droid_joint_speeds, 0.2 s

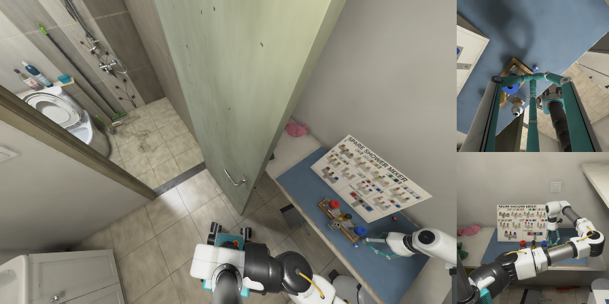R joints 85 124 -79 99 -85 92 12, 187 -665 965, 0 0 -100, -79 61 0, 0, tips 0 -6 200, 5 3 200, -4 3 200. Torso joints 317. Base. Camera 91 -2 1827, 50 8 -86, 15 -99 -1

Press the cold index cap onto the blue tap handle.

[0.04, 0.04, -0.27, 0.04, -0.06, -0.23, -0.14, 1.00, 0.000, -0.044, 0.003, 0.038, 0.024, 0.005, -0.045, 0.028, 0.007, 0.001, 0.000, 0.000, 0.00]
